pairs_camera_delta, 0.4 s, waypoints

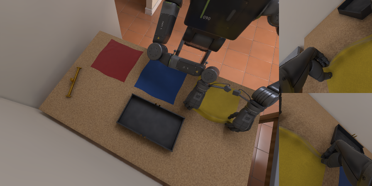R 304 75 757, 3 35 94, -46 84 -30, 0, tips 15 36 126, 22 48 125, 4 50 126, -12 47 122, -28 49 109. L 493 168 716, 3 37 93, 47 -83 31, 26, tips 15 -13 125, 21 -54 126, 4 -53 126, -12 -53 122, -28 -55 109. Base. Camera 759, -3 -36 -93

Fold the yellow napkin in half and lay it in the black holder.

R: position x=-1 y=+0 z=+2 rotation rx=-0.3 ry=-0.1 rz=-0.6 thumb thumb_x=+2 thumb_y=+21 thumb_z=-8 index index_x=-1 index_y=-8 index_z=-3 middle middle_x=+1 middle_y=-6 middle_z=-4 ring ring_x=+0 ring_y=+0 ring_z=+0 little little_x=+0 little_y=+1 little_z=+0 | L: position x=+1 y=-1 z=+3 rotation rx=-0.1 ry=-0.1 rz=-0.3 grip=-16 thumb thumb_x=+1 thumb_y=-14 thumb_z=-1 index index_x=-1 index_y=+7 index_z=-1 middle middle_x=+1 middle_y=+6 middle_z=-1 ring ring_x=+0 ring_y=+6 ring_z=+0 little little_x=+1 little_y=+6 little_z=+0 | base forward=+0 left=+0 turn_left=+0.0
